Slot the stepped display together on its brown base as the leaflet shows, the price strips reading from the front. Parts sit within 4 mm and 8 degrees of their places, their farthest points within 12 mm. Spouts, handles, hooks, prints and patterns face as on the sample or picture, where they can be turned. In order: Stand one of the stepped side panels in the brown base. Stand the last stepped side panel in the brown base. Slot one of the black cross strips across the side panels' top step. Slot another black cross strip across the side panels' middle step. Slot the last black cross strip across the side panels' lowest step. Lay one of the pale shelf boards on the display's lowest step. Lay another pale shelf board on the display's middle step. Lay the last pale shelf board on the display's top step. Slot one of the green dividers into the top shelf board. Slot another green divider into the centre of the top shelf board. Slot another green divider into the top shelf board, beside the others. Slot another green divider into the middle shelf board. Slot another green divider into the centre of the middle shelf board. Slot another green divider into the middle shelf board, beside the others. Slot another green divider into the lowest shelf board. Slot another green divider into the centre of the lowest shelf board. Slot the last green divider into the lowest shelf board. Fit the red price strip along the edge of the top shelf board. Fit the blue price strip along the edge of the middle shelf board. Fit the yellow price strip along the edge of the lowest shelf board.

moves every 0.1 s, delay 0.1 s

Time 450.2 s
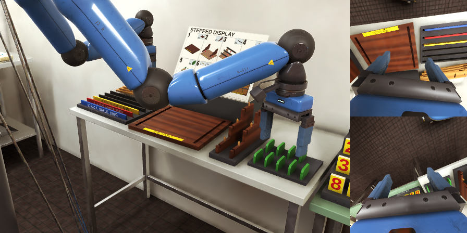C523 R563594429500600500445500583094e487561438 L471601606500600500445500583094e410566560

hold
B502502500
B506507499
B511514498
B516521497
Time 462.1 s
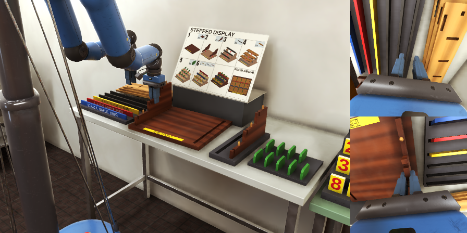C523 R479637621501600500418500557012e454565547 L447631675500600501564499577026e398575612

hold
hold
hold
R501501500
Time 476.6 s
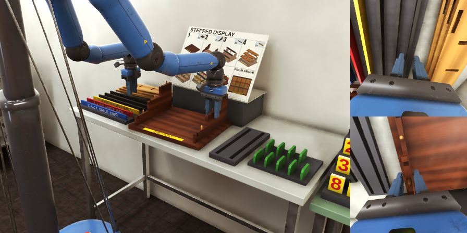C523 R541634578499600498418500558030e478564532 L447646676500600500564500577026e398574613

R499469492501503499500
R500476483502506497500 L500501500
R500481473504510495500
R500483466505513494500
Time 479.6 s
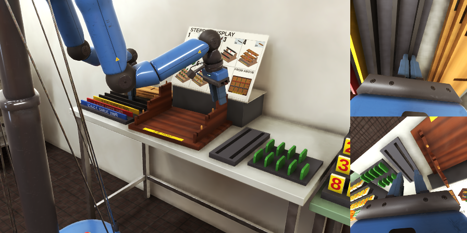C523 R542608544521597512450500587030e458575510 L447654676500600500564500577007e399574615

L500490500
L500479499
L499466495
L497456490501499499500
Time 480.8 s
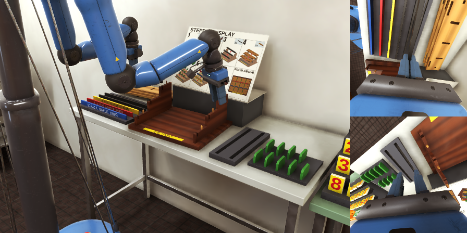C523 R542608544521597512450500587030e458575510 L455612655504600506558492581007e393577603

L545498466
L545498466
L544498465
L544498465
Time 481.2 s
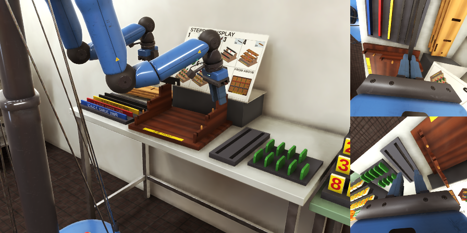C523 R542608544521597512450500587030e458575510 L475611641504600506558493581007e402575604

L545498466
L545498466
L545498466
L544498466
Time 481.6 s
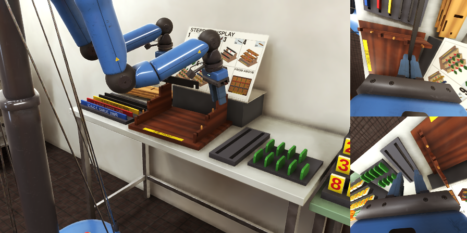C523 R542608544521597512450500587030e458575510 L495610627504600506558493581007e416571604

L540498468
L536498471500500499500
L529500477
L521503483
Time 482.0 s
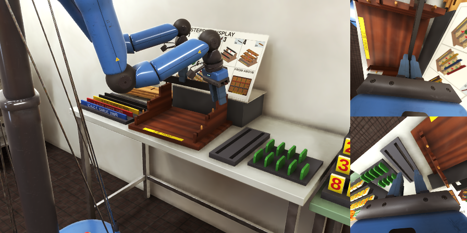C523 R542608544521597512450500587030e458575510 L513610614504600507558492581007e431564601

L511508491
L504511497
L500510501
L499506501
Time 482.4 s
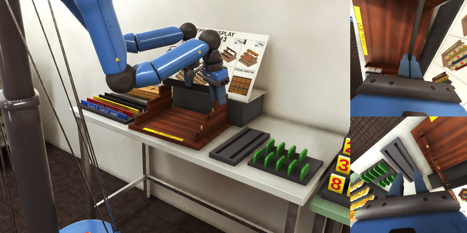C523 R542608544521597512450500587030e458575510 L518614611505600506558492581007e436561600

hold
hold
hold
L500501500
L500502501
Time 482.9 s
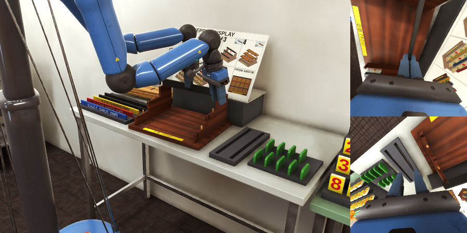C523 R542608544521597512450500587030e458575510 L518615611505600506558492581007e435562600

L500503501
L499504500
L499504500
L500504500
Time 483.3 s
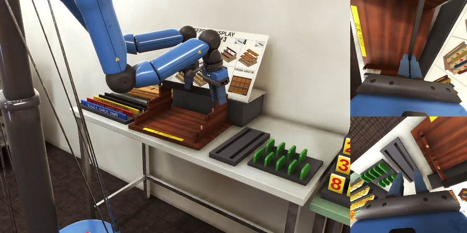C523 R542608544521597512450500587030e458575510 L517617611504600506558492581007e435562600

hold
hold
hold
L500504499
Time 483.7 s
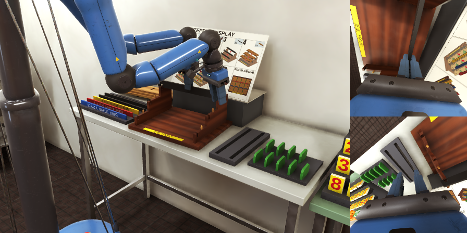C523 R542608544521597512450500587030e458575510 L517618611504600507558492581007e435562600

L500507499
L499508499
L499507500
L499504499500499500500
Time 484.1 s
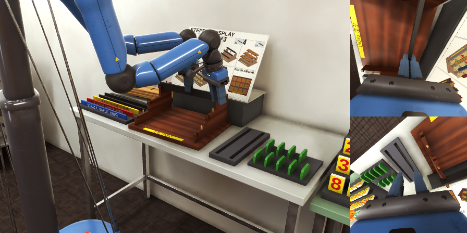C523 R542608544521597512450500587030e458575510 L517620611505600507558492581007e435562600

L498501497
L497500496
L497500496
L498501497
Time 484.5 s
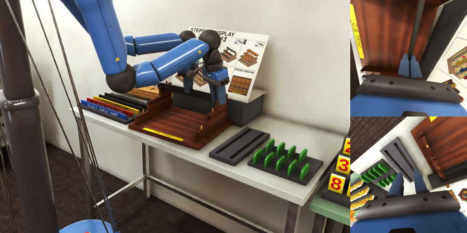C523 R542608544521597512450500587030e458575510 L517621610505600507557491581007e434562599

L498502498
L499503499
L500503500
hold
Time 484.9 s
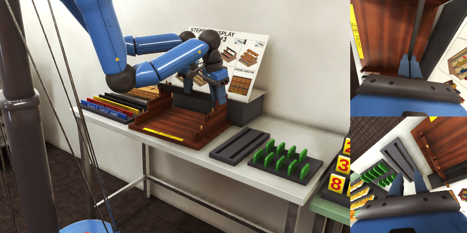C523 R542608544521597512450500587030e458575510 L517622611505600507557491581007e435562599

L500502500
hold
hold
L501504499497500503500
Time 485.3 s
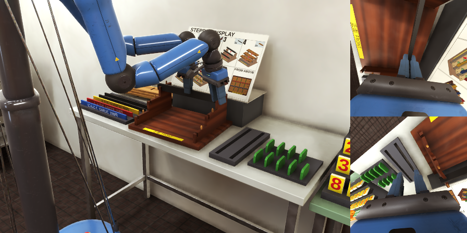C523 R542608544521597512450500587030e458575510 L517622611505600507557492581007e434562599

L501506499494500505500
L500507500495500504500
L500508500497500502500
L499509501499500501500
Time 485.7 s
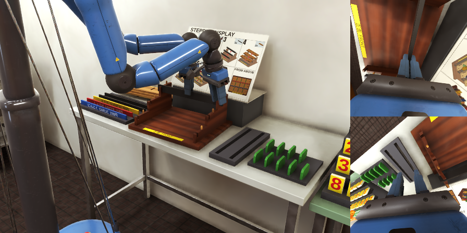C523 R542608544521597512450500587030e458575510 L517625611500600500558500582007e438560601

L500507500
L499507500
hold
hold
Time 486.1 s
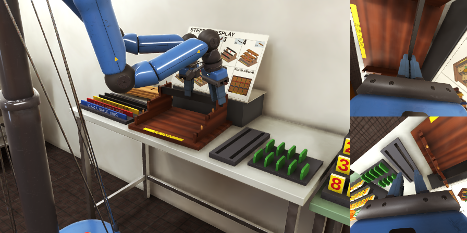C523 R541608544521597512450500587030e458575510 L517625611500600500558500582007e439559601

hold
L499505500
L499502500500500500519
hold
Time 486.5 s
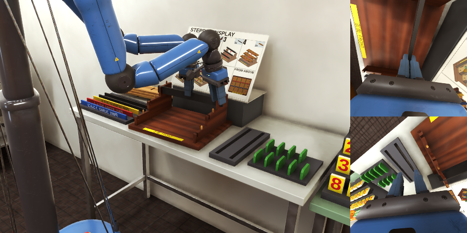C523 R542608544521597512450500587030e458575510 L517625611500600500558500582007e438559601

hold
hold
L500499500
hold
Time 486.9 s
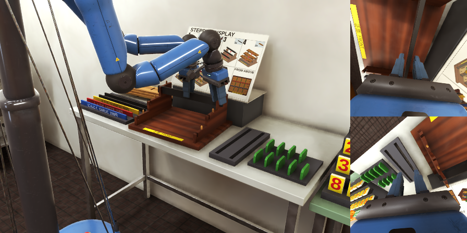C523 R542608544521597512450500587030e458575510 L517626611500600500558500582026e438560601

L500497500
L500490500
L499483501
L493482506
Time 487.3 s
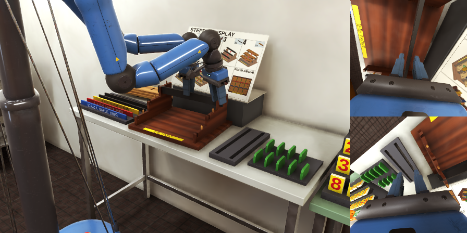C523 R542608544521597512450500587030e458575510 L517621611500600500558500582026e437560601

L485485512500501500500
L473491520
L463497528500501501500
L459500532500502501500
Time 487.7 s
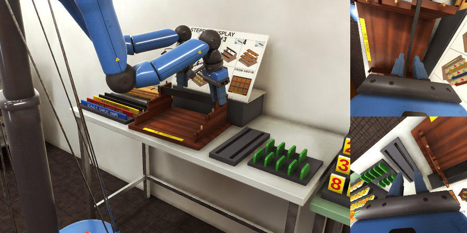C523 R542608544521597512450500587030e458575510 L506617619500600500559500581026e428566603

L458500533500502500500
L458500532500502500500
L458501532
L458501532501502501500
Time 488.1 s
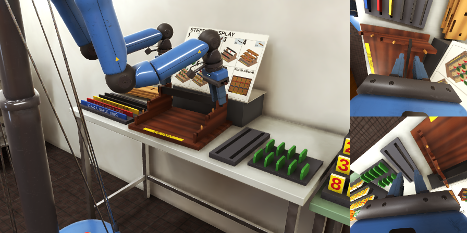C523 R542608544521597512450500587030e458575510 L487617632501600499561500579026e412572605

L458502533
L459506533500502500500
L459510533
L461515532
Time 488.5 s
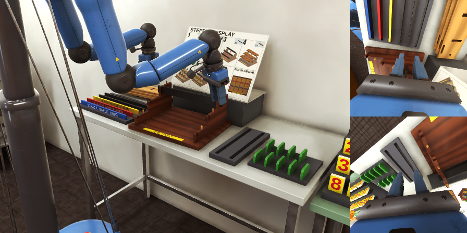C523 R542608544521597512450500587030e458575510 L470619645501600499563500577026e403575605

L462521531501501501500
L465526530
L468529528
L471530526
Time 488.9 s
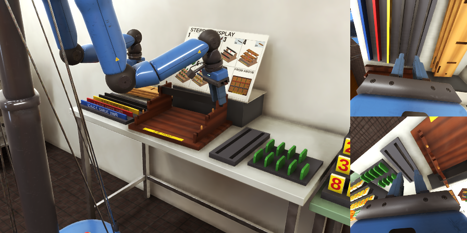C523 R542608544521597512450500587030e458575510 L451631659500600500564500577026e393576604

L474530524
L479527519
L485522514
L492517508
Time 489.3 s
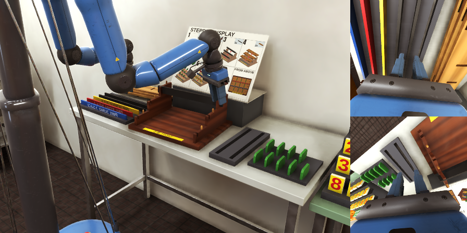C523 R542608544521597512450500587030e458575510 L441643667500600500564500577026e392577605

L496513503
L499508501
L500504500
L500502500
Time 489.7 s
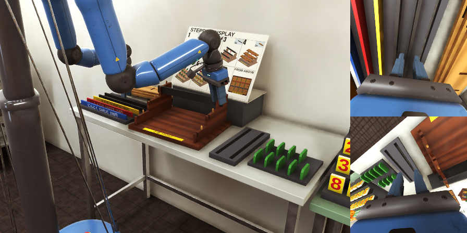C523 R542608544521597512450500587030e458575510 L440647668500600500564500577026e392576605

hold
hold
hold
L500507500
L500515500
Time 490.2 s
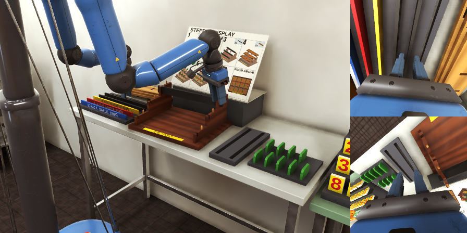C523 R542608544521597512450500587030e458575510 L440647668500600500564500577026e392576605

L500516500
L501512500
L501507500
hold
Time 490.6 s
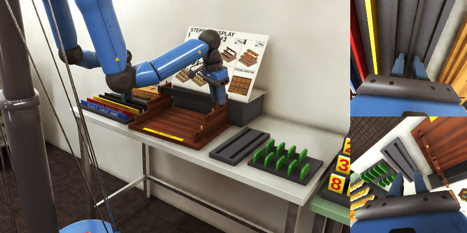C523 R542608544521597512450500587030e458575510 L441654668500600500564500577026e393576606

hold
L499499500500500500474
hold
hold
hold
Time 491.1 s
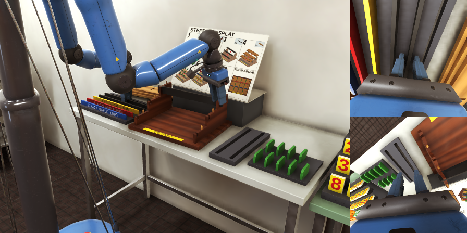C523 R542608544521597512450500587030e458575510 L440654668500600500564500577026e393576606

hold
hold
L500498499
L500491500
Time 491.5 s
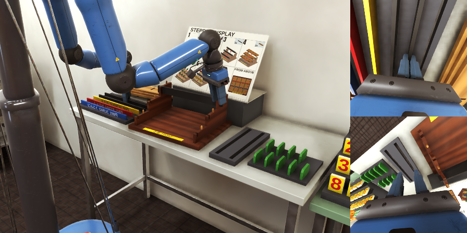C523 R542608544521597512450500587030e458575510 L440654668500600500564500577007e393576606

L500481499
L499471493
L498464485501499499500
L496464473502498499500
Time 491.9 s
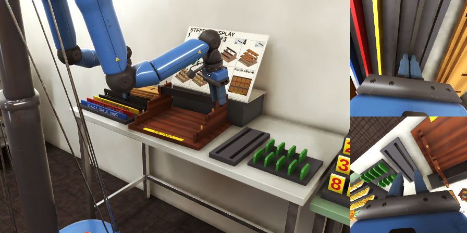C523 R542608544521597512450500587030e458575510 L440646667500600500564500577007e391577604

L494467463502497498500
L493468459502497498500
L496469458502497498500
L505474458501497498500
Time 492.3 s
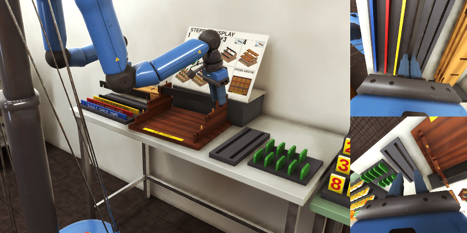C523 R542608544521597512450500587030e458575510 L439631652503600504561495579007e382577593

L516480458501498499500
L528489460500499499500
L537496463
L542500466
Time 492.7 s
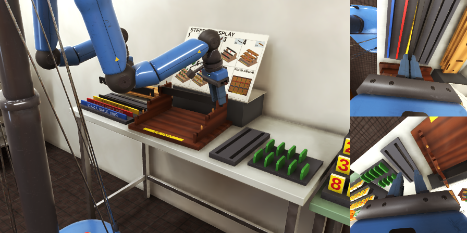C523 R542608544521597512450500587030e458575510 L446622634504600507558492581007e376577590

L543501467
L543501467
L542501467
L542501467
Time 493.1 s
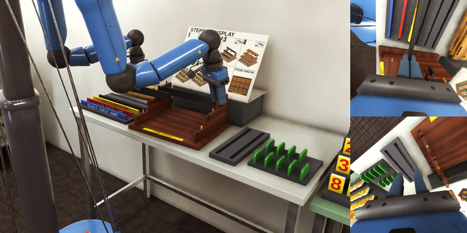C523 R542608544521597512450500587030e458575510 L465622621504600507558492581007e386577596

L543501467
L543501467
L542501467
L540501469
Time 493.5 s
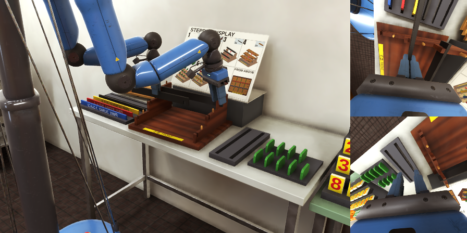C523 R542608544521597512450500587030e458575510 L486623605504600507558492581007e407575596

L536500472
L530500477
L523501482
L514504488
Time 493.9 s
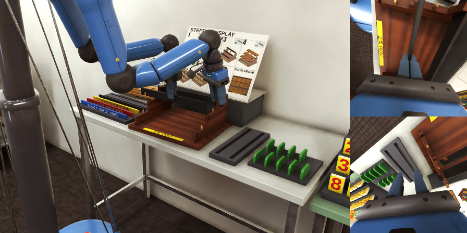C523 R542608544521597512450500587030e458575510 L500623596504600506558492581007e418571594

L507507494500500500500
L503507498
L500505500
hold
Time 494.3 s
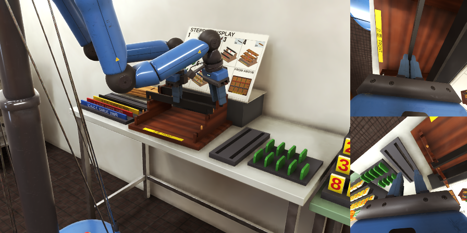C523 R542608544521597512450500587030e458575510 L505626592504600506558492581007e422569593

L500500500
hold
hold
L499501500
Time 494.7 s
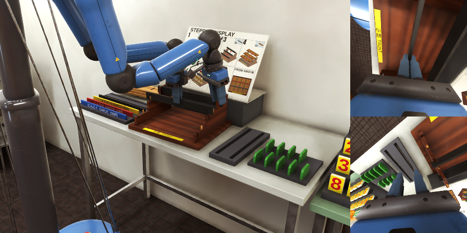C523 R542608544521597512450500587030e458575510 L505626592504600506558492581007e422569593

L499503500
L500504500
L500504500
L500504500
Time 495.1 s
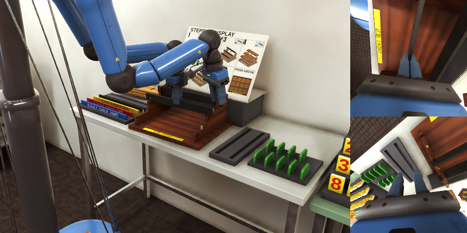C523 R542608544521597512450500587030e458575510 L505628592504600506558492581007e422569593

L500504500
hold
hold
hold
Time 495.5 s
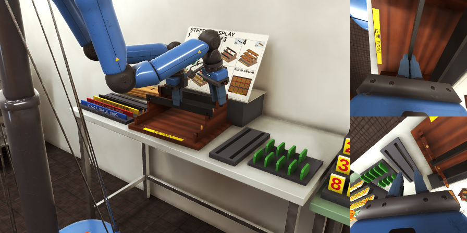C523 R542608544521597512450500587030e458575510 L505629592504600506558492581007e422569593

L499504500
L499507500
L499508500
L499507500
